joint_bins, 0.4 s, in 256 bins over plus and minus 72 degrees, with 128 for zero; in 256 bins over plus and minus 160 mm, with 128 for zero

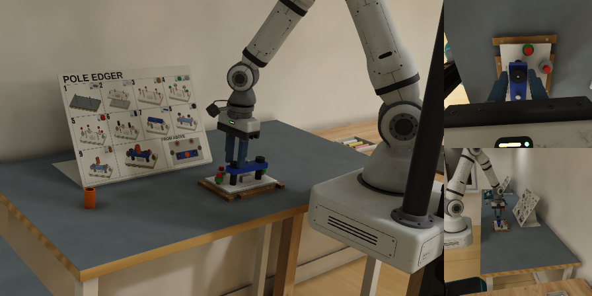R joints -30 22 129 0 29 123, 402 198 89, 0 0 -100, 100 -5 0, 33. Torso joints 510. Base. Camera -563 1262 614, 65 -68 -33, -70 -71 8

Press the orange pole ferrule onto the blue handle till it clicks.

121 130 116 128 138 133 95 128 128 128 128
